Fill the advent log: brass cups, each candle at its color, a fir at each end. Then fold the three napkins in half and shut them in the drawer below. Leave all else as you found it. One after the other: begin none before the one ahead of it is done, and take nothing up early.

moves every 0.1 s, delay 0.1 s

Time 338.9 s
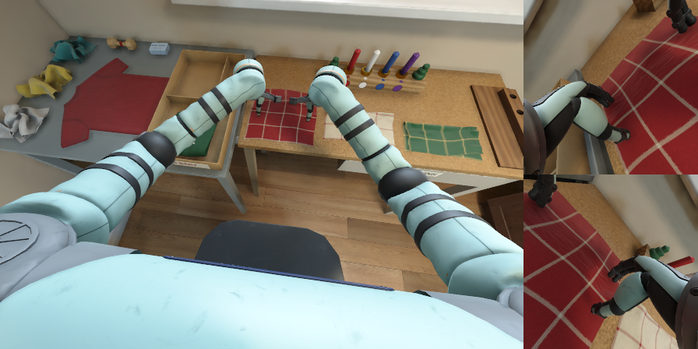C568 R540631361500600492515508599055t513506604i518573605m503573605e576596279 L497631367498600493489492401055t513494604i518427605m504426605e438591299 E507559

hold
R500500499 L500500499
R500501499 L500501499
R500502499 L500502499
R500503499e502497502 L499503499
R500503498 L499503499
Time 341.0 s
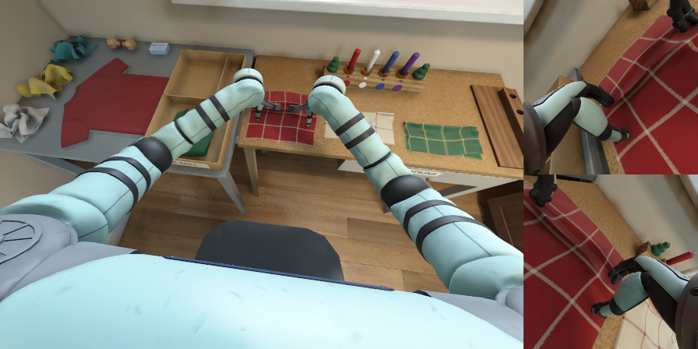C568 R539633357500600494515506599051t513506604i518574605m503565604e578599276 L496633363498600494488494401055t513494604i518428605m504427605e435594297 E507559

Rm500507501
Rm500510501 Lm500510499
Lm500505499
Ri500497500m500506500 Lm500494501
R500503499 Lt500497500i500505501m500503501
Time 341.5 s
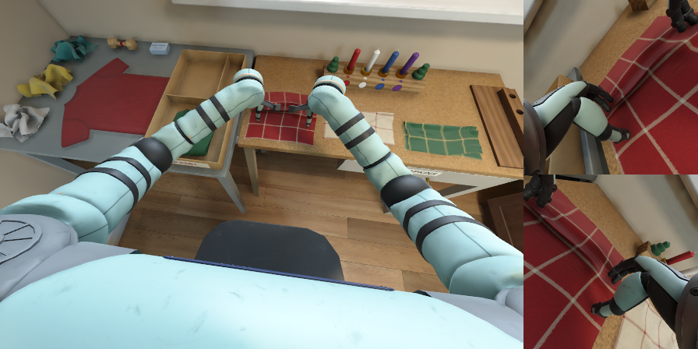C568 R539633357500600493515507599054t513506604i518575605m503570605e578599276 L496633363498600494489494401050t513494604i518426605m504439604e435594297 E507559

R500503498i500496501m500505500 Lt500491500i500511501m500503501
Rm500505501 L500501499500500500500t500495500i500508501m500499500
R500503497m500505501 L500501499500501500500t500492500i500508500m500502499
R499503495i501495501 L500501499501501500500t501484497i500514498m500505498
R499503495 L500500499501501500500t502475494i500520496m500510497
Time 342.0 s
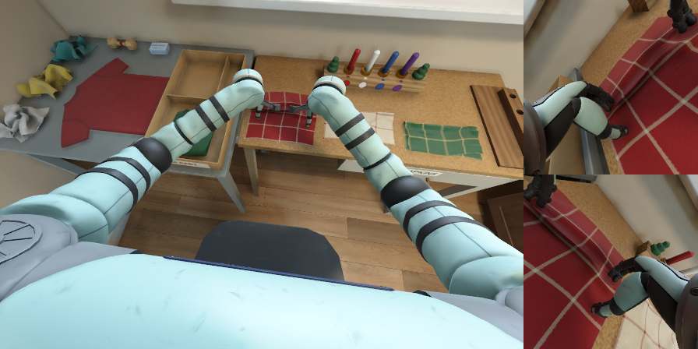C568 R539633356500600494515506599056t513506604i518576606m503574605e579599276 L496633363499600495488495401041t513487605i518429606m504438605e435594297 E507559

R499503494i501493500 L500499500501501500500t500501500i500498500m500500501
R499503494i500491500 L500499501502502500500t499504501i500499501m500498501
R499503494m500499501 L500499502502502500500t499510503i500498502m500495502
R500503494i500493500m500496501 L500500502502501500500
Rm500494501 Li500503500
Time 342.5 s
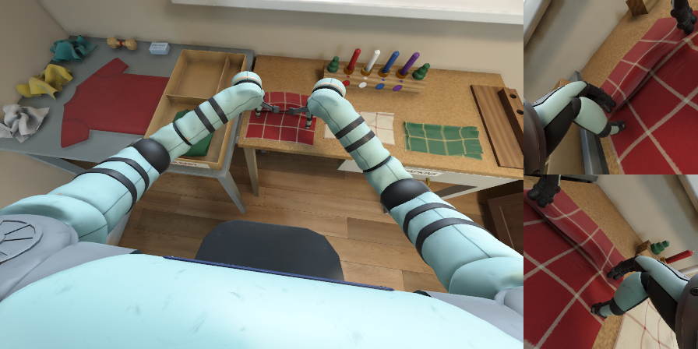C568 R539633354500600494515506599057t513506604i518570606m503580605e579600274 L496633364499600499485499401028t513480604i518439605m503441605e434594296 E507559

R500504497i500501499m500491500 L500501500
Ri500504500m500489500
Ri500505500m500488500 L500501500500500500500
R499503497m500486500
Rm500485500
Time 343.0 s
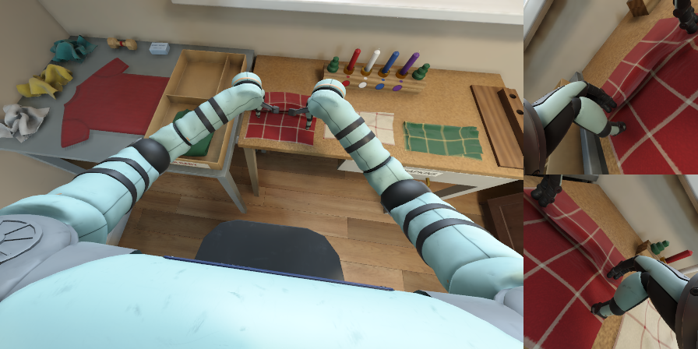C568 R539633354500600494515506599057t513506604i518571605m504580605e579600274 L496634365499600500485500401029t513482604i518441605m504440605e434594296 E507559

R500503497i500502500m500486500
Rm500488500
Ri499502500 Li500499500
hold
Rm499496500
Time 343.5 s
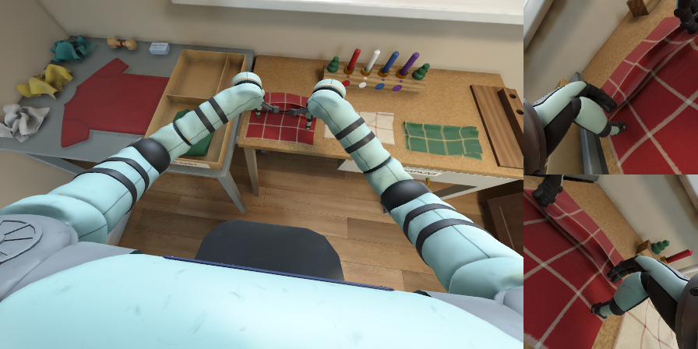C568 R539633354500600493515507599052t513506604i518573605m504568605e579600274 L496634365499600500485500401029t513482604i518441605m504440605e434594297 E507559

Rm499498500 Li500499501
Rt500504500i500497500m500497500 Lm500499500
R501502499499500500500t500510500i500491500m500499500 Lt500499500
R501501500t500512500i500488500 L500501499
R502499501500499500500t500502500i500498500m500499500 L500500499i500498500
R502497501501499499500t500507499i500493499m500495499
R502496503502499499500t501517496i500488498m500490498 Li500497500
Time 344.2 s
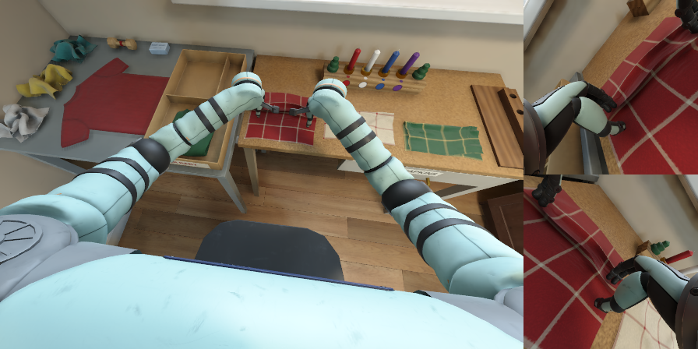C568 R540633354500600494514506599040t513514604i518567605m503567605e579600274 L496633365499600500485500401028t513481604i518441605m503439605e434594296 E507559

R502496505502499500500t500502500i500497500m500497500 L500499499t500501500
R503498506502499500500t500499501i500497501m500498501
R503499506503499500500t500503500i500497500m500499500 L500498499
R502500504t500497500i500500501m500500501 Li500497500
R501501502501499500500t500498500i500499500m500499500 Li500499500
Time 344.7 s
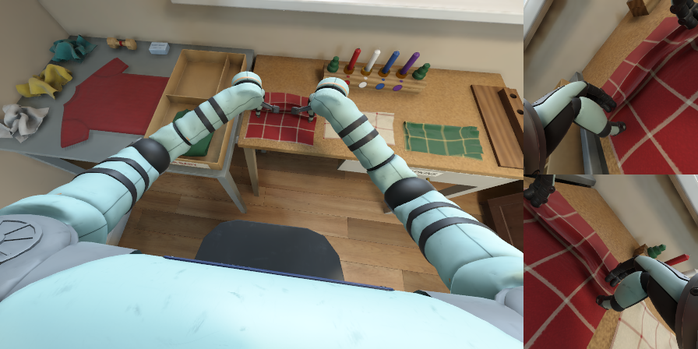C568 R541632358501600498512502599025t513522604i518559605m503560605e580599274 L496633364499600500485499401030t513482604i518439605m503439605e434594296 E507559

Ri500501500 Li500501500
R499500499
hold
R500499499 Li500501500
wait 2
R500498498t500503500i500497500m500496500 L501498499t500496500i500504500m500504500
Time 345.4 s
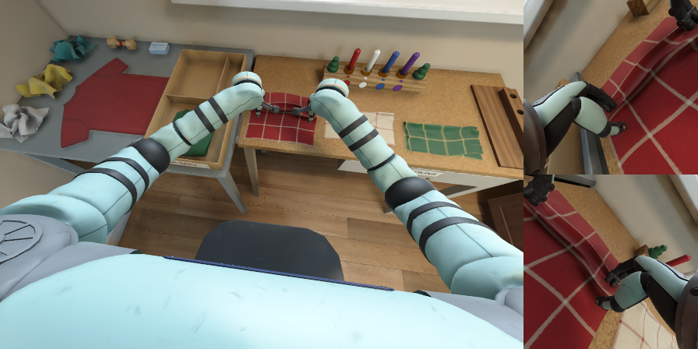C568 R541633358501600499511501599029t513518604i518560605m503560605e581599274 L496633364499600500485499401030t513482604i518440605m503439605e434594296 E507559

R500498497501501499500t500504500i500496500m500495500 L501498500501500500500t500495500i500505500m500505500
R499499497i500496500 Li500505500
R499499497t500504500i500496500m500495500 Lt500496500i500505500m500505500
Ri500496500m500495500 Lt500496500i500505500m500505500
Rt500503500i500496500m500495500 Lt500496500i500505500m500505500
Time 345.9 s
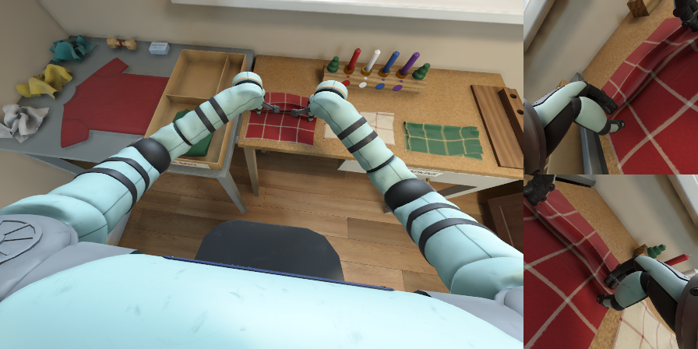C568 R541633357502600500512500599019t513523604i518555605m503554605e581599274 L497633365499600500485500401018t513477604i518446605m504445605e434594296 E507559

Rt500503500i500496500m500495500 Lt500496500i500506500m500505500
Rt500503500i500495500m500495500 Lt500496500i500506500m500505500
Rt500503500i500495500m500495500 Lt500496500i500506500m500505500
Rt500504500i500495500m500495500 Lt500496500i500506500m500505500
Ri500495500m500495500 Lt500495500i500506499m500505500
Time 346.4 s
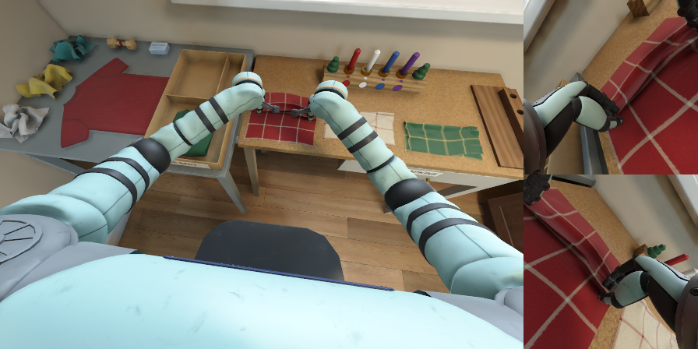C568 R541633357502600500512500599008t513527604i518548605m503547605e581599274 L497633365499600500485500401005t513471604i518454606m504453605e434594296 E507559

Rt500504500i500495500m500495500 Lt500495500i500507498m500505500
Rt500504501i500495500m500494500 Lt500495500m500505500
Rt500504500i500494499m500494499 Lt500493499m500506499
Rt500505500i500494499 Lt500495498i499502499m500502499
Rt500508499m500497499 Lt500490497i499506498m500503498
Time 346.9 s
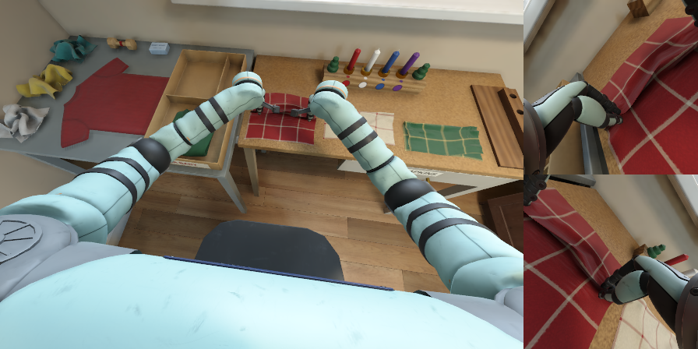C568 R541633357502600500512500599000t513530605i518542606m503540606e581599274 L497633365499600500485500401000t513469606i518457606m503458606e434594296 E507559

Rt500505499i500498499 Lt501486495i499509497m500504497
Rt500510497i499495498m501496498
Rt501514495i499492497m501494497
hold
hold
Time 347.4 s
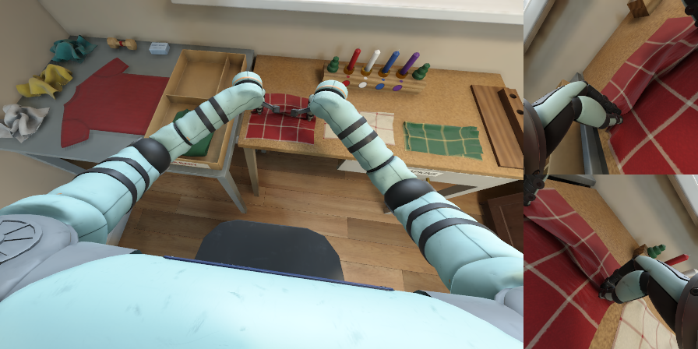C568 R541633357502600500512500599000t513530606i518541605m504539606e581599274 L497633365499600500485500401000t513470605i518458605m503459605e434594296 E507559

Ri498492497
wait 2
R500497499 L500497499
R500494499 L500494499500501500500
R500491499501499500500 L500491499
R500488499 L500488498
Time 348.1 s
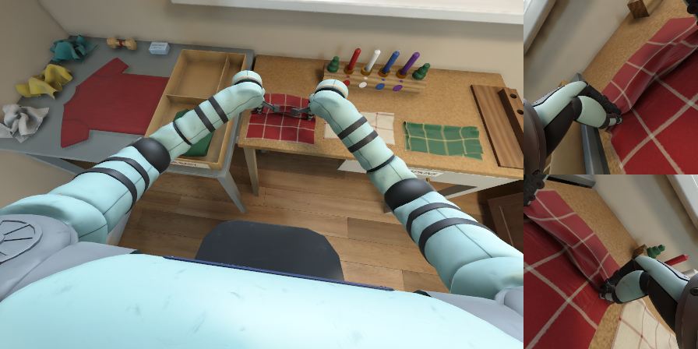C568 R541632357501600499512500599000t513530605i518540605m503539606e581599274 L497632365499600500485500401000t513469605i519458605m503459605e434593296 E507559

R500485499500499501500 L499485498t501488496m501503499
R500483499500499501500 L499483498500501499500
R500482499500499500500 L500481498
R500481498500499500500e503493505 L500480497
R500480497500499500500 L499480496
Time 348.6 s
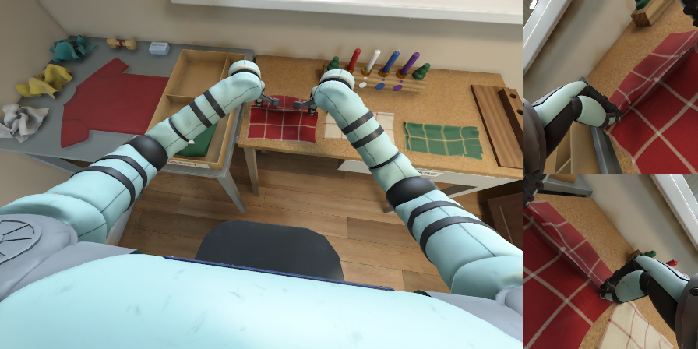C568 R541625357501600500510500599000t513530605i518540605m503539606e581598275 L497625364500600500483500401000t512466605i518461605m503459605e433592297 E507559

R499480496500499500500 L499480494
R499481495 L499481494
R500481495 L499481494
R499481494 L499481493
R499481493 L499481492e498495504
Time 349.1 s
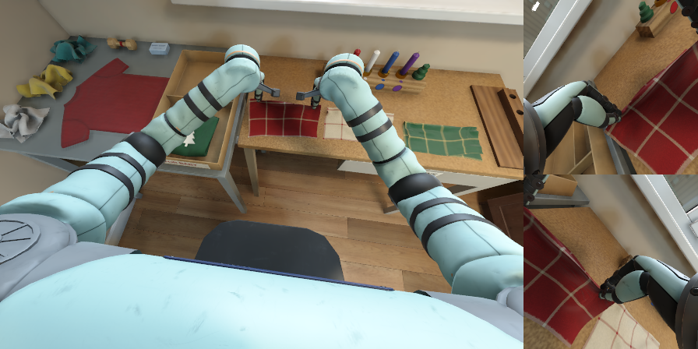C568 R541615356500600500509500600000t513530605i518540605m503539606e582596277 L496615362500600500483500401000t513466605i518461605m504459605e432591299 E507559

R499481493 L499482492
R499482492 L499482491
R499484491 L499483489
R498486489 L499486488
R498487486 L498488486
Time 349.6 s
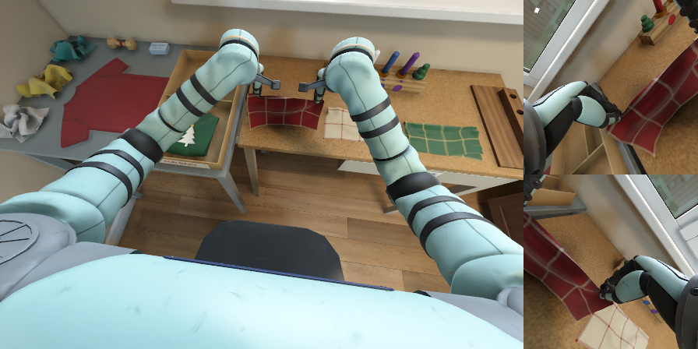C568 R540605352500600500509500600000t513530605i518540605m503539606e580596278 L496605357500600500483500401000t513466605i518461605m504459605e432589300 E507559

R499488485 L498489484
R498490484 L498490483
R498492483e499504496 L498492483
R497494482e500504495 L498494482
R498495482 L498495481
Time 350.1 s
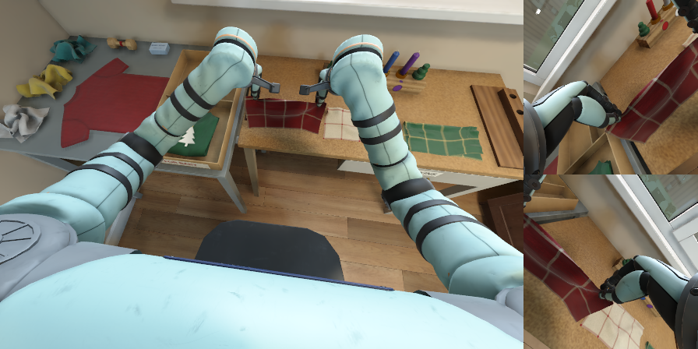C568 R539600344500600501509499600000t513530605i518540605m503539606e579598276 L495600349500600501483501401000t513466605i518461605m504459605e431591298 E507559

R498496483 L498496483
R498497485 L498498486
R499499489 L498499489
R499499491 L499498491
R499498493 L500498493
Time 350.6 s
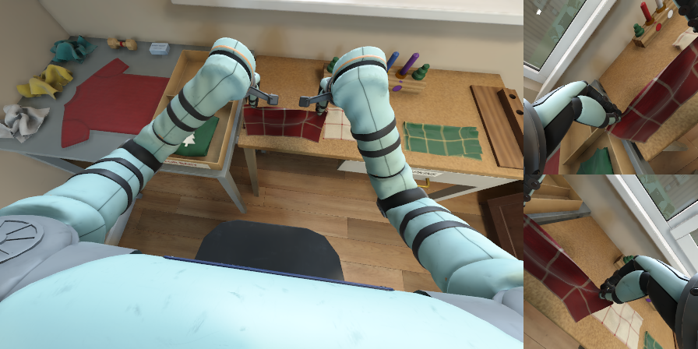C568 R538599336500600500509499600000t513530605i518540605m503539606e577602272 L494599341500600501483500401000t513466605i518461605m504459605e430593296 E507559

R499499496 L500499495
R500499498
hold
R500498499
hold
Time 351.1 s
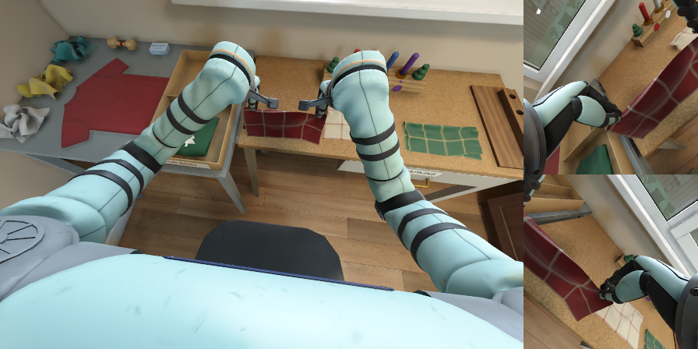C568 R538599334500600500509500600000t513530605i518540605m503539606e577603271 L494599339500600500483500401000t513466605i518461605m504459605e430594295 E507559

hold
hold
hold
hold
hold
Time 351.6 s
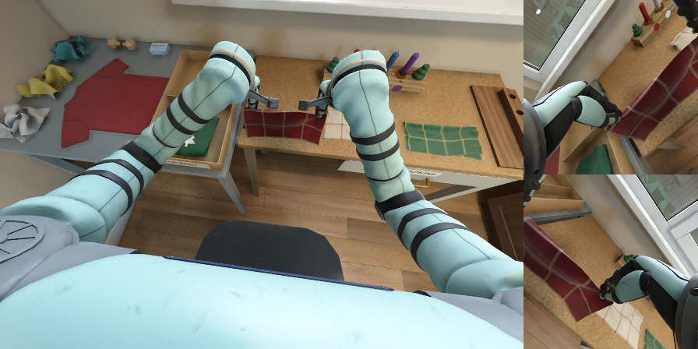C568 R538599334501600500509500600000t513530605i518540605m503539606e577603271 L494599339500600500483500401000t513466605i518461605m504459605e430594295 E507559

hold
hold
hold
hold
hold
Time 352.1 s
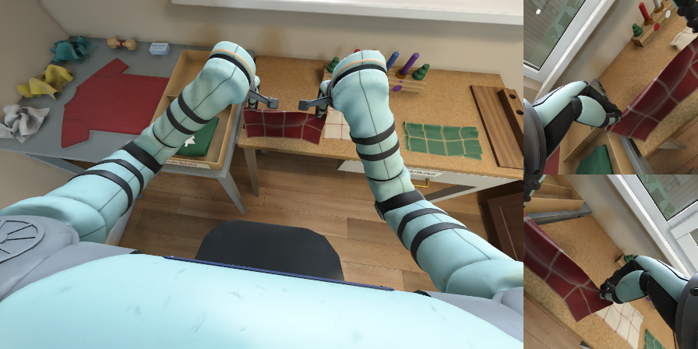C568 R538599334501600500509500600000t513530605i518540605m503539606e577603271 L494599339500600500483500401000t513466605i518461605m504459605e430594295 E507559

R500501499 L500501499
R500504499 L500503499
R501506500 L500506500
R501509501 L500509501
R500512501 L501511503
R501513503 L502512506499500500500
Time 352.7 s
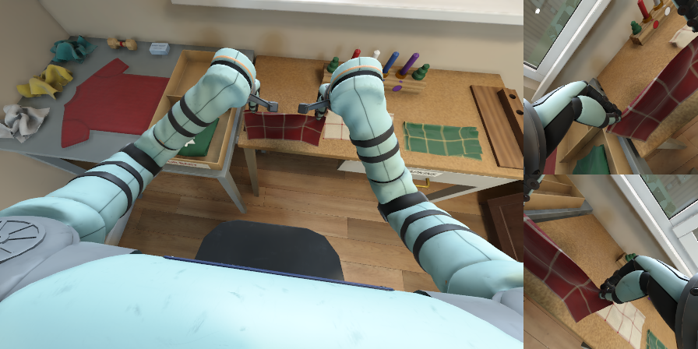C568 R538603335501600500509500600000t513530605i518540605m503539606e579603270 L494603340500600500483500401000t513466605i518461605m504459605e429595294 E507559

R501513506499500501500 L501512509498500500500
R501512509498500501500 L501511511497500500500
R502510511498500500500 L501510513497500500500
R502509512497500500500 L502510513498500500500
R502509513497500501500 L502510512497500501500
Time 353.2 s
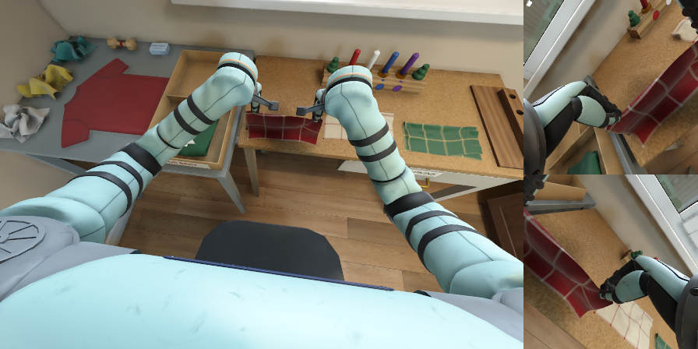C568 R539611339500600497509503600000t513530605i518540605m503539606e581602270 L495610346499600496483496401000t513466605i518461605m504459605e429595295 E507559

R501509513497500501500 L501509512497500501500
R502510512496500500500 L502509513497500500500
R502510512496499500500 L502509513496500500500
R501509513496500501500 L501510513496500501500
R501509513496500501500 L501510513496500501500
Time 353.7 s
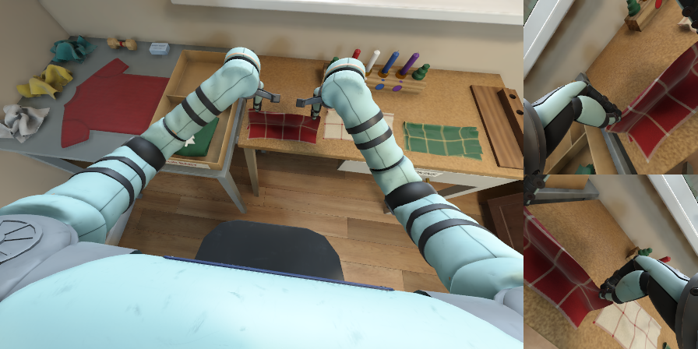C568 R540617347500599490508510599000t513530605i518540605m503539606e581599274 L496617353498599488484488402000t513466605i518461605m504459605e432592297 E507559

R502509512496500500500 L502509513496500500500
R502510512496500500500 L502509512497500500500
R501509512496500501500 L501510512497500501500
R501509512496500501500 L501510513496500501500
R502509513496500500500 L502509513496500501500
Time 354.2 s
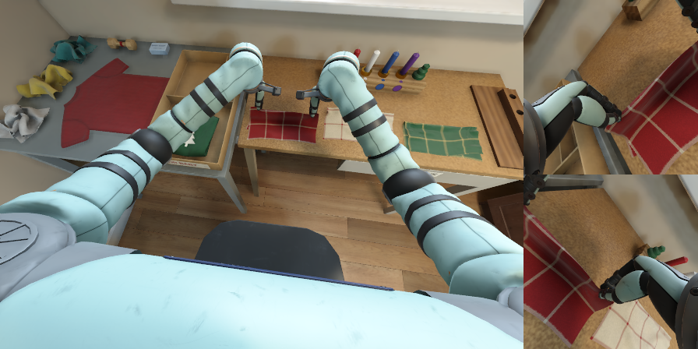C568 R540623354499598481508519598000t513530605i518540605m503539606e578595279 L496623361497598480484480403000t513466605i518461605m504459605e437589300 E507559

R502508514496500500500 L502509513496500501500
R502508513495500501500 L501508514496500500500
R502508513496500501500 L502507514496500500500
R501506513497500500500 L502506513497500501500
R501505512497500500500 L501505511497500501500
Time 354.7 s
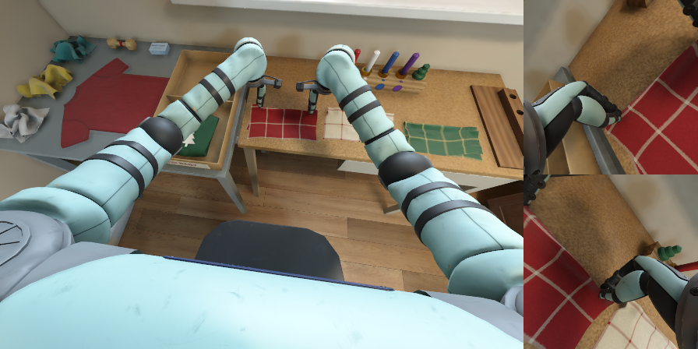C568 R541629362498596471508529595000t513530605i518540605m503539606e574589285 L497629369496596472484471406000t513466605i518461605m504459605e445584304 E507559

R502504509497500500500 L501504509497500501500
R501503507498500500500 L501503507498500500500
R501501504499500500500 L500501504499500500500
R500499501 L500500502
hold
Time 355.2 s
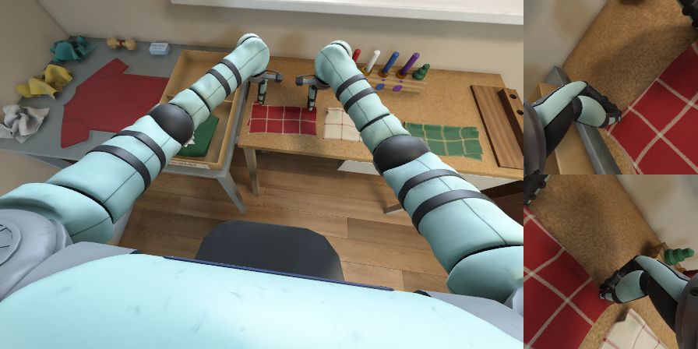C568 R542632367497594466508534594000t513530605i518540605m503539606e569583290 L498632374494594466484466407000t513466605i518461605m504459605e452578307 E507559

R500498499
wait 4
L499498498
hold
hold
Ri499493497m500496498
Rt501508497i500499499m500502499 Lt501495498i499500500m500498500
Rt500498498i500510501m500514501 Lt500506499i500490501m500489500
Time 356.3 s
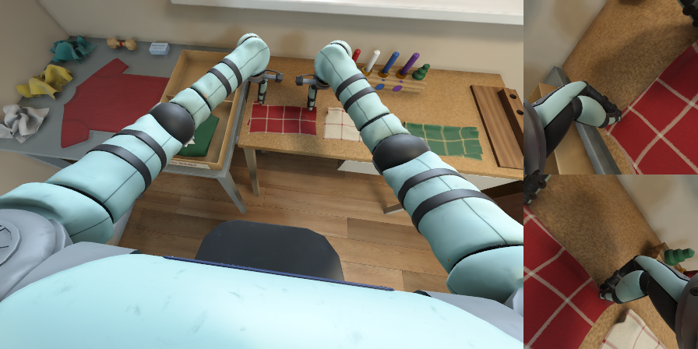C568 R542632367498594466508534594000t513530605i518540605m503539606e569583291 L498632374494594467484466407000t513466605i518461605m504459605e453578307 E507559

Rt500491499i500514501m500517501 L499497498t500514500i500483501m500484501
Rt500489500i499518501m500518501 Lt500515501i500484501m500488500
Ri500514499m500510499 L500498498t500511501i500488500m500490500
Ri500507500
Rt500499500 Lt500501500
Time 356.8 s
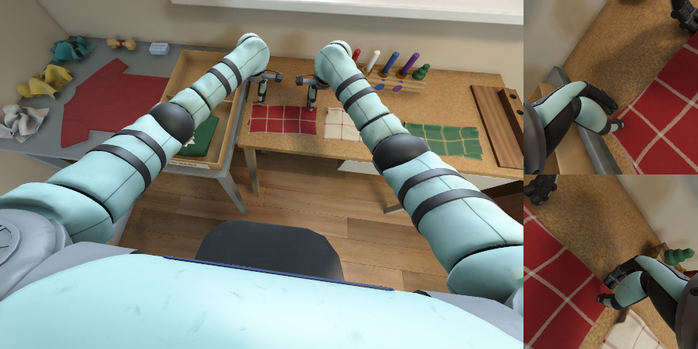C568 R542632367498594466508534594023t513521605i518557606m503557606e569583291 L498632374494594467484466407022t512479605i518444606m503444605e452578307 E507559

hold
R500498499
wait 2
R500497499 L500497499
R500496499 L500496499
R500496499 L499496499
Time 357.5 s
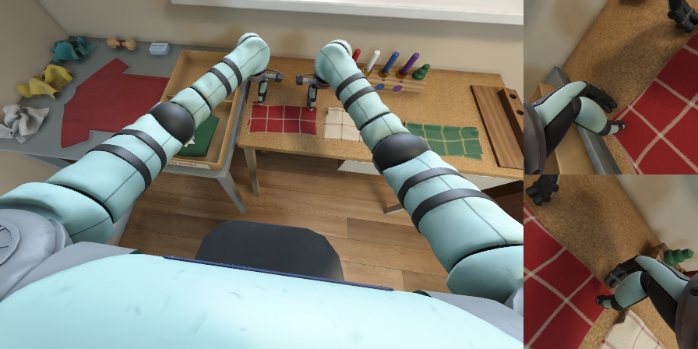C568 R542632368498594466508534594026t513520605i518558606m503559605e568582291 L498632374494594467484466407026t512480605i518442606m503441605e453578307 E507559

L499496499
R500497499
R500497499 L500497499
R500497499
R500497499 L499498499
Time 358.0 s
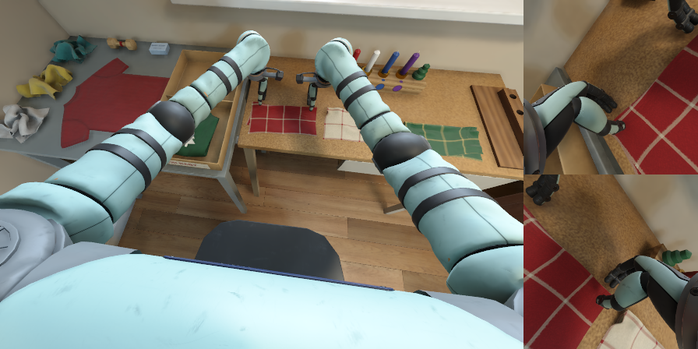C568 R542631368498594466508534594026t513520605i518558606m503559605e568582291 L498631375494594467484466407026t512480605i518442606m503441605e453577307 E507559

L499498499
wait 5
R500498498
hold
hold
R500496498 L500496498501500500500
R500493498502500500500 L500493498502500500500
R500491498504500500500 L499491498503500499500
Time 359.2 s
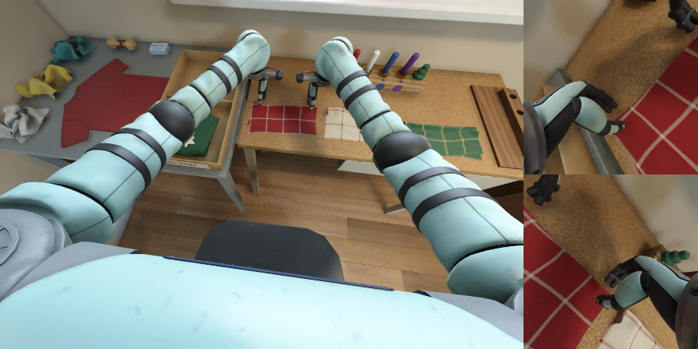C568 R542630368498594467508533594026t513520605i518558606m503559605e568582291 L498630375494594467484467407026t512480605i518442606m503441605e453577307 E507559

R500489499505500500500 L500489499505500499500
R500487499505500500500 L500487499506500499500
R499487499505500499500 L499487499505500499500
R499489499505500499500 L499488498504500499500
R500491499504500500500 L499490498504500499500
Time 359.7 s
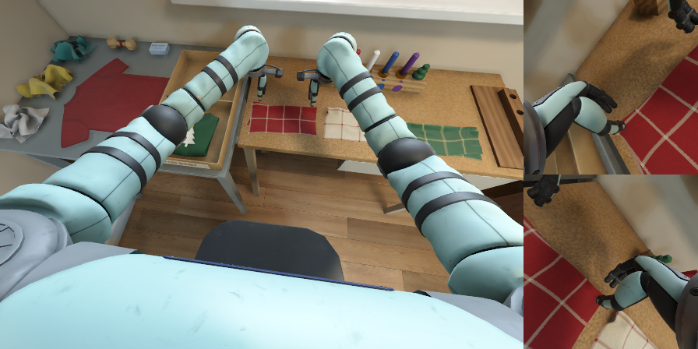C568 R542625369498597476508524597026t513520605i518558606m503559605e572584289 L498625375496597476484476404026t512480605i518442606m503441605e448580307 E507559

R501493498502500500500 L500493499
R500495498501500500500 L500496499501500500500
R500497499501500500500
hold
hold
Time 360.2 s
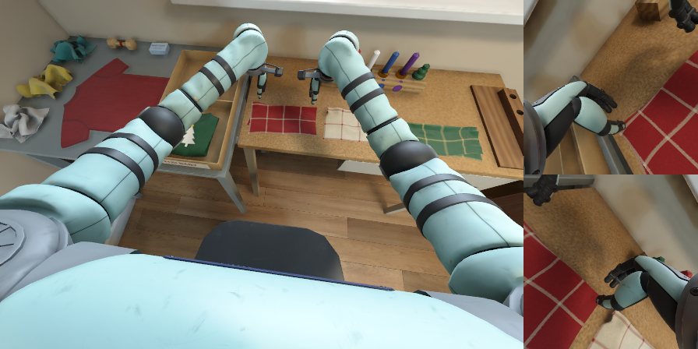C568 R542623369498598479508521597026t513520605i518558606m503559605e573585288 L498623376496598479484479404026t512480605i518442606m503441605e446580306 E507559

E498500
E487498
E464494
E434490
E404486
E378482
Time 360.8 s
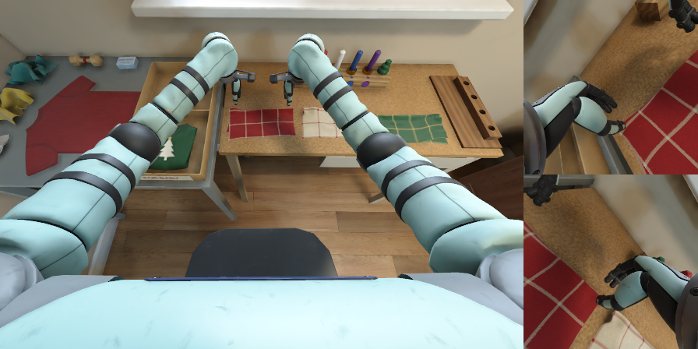C567 R517623373502598479491521597026t513520605i518558606m503559605e562586300 L472623372500598479501479402026t512480605i518442606m503441605e434581294 E497558

E358478
E345476
E340475
L501498499 E343476
E354478
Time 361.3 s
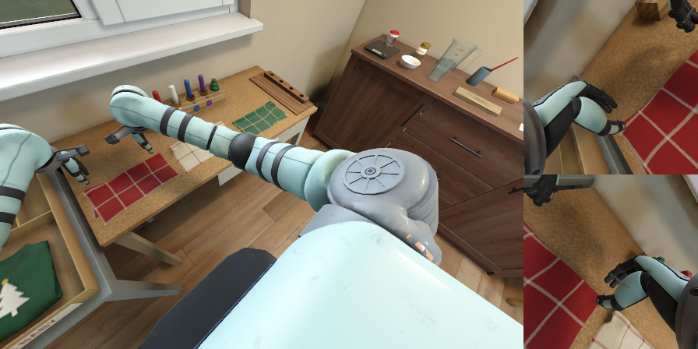C556 R412626339516598487424521561026t513520605i518558606m503559605e496588320 L381626306515598485571479433026t512480605i518442606m503441605e410584224 E451550

E373481
E399485
E430489
E461494
hold
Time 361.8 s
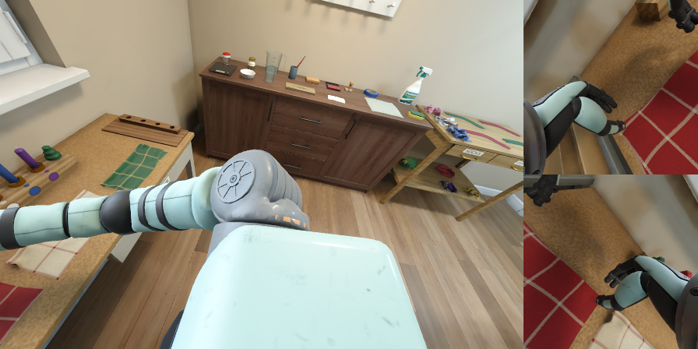C545 R366630267521598499402521507026t513520605i518558606m503559605e446592299 L360630222521598497597479485026t512480605i518442606m503441605e430587172 E416545

hold
hold
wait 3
E503500
E518502
E543505
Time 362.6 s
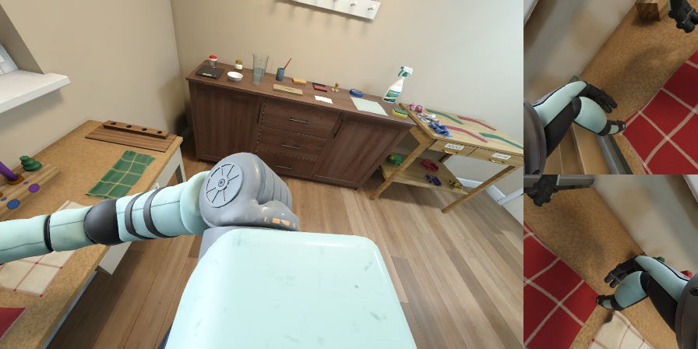C545 R365630262521598499402521503026t513520605i518558606m503559605e444592297 L361630217521598497597479489026t512480605i518442606m503441605e432587169 E414545

E574509
E604512
E629515
E646517
R501498499 E655518
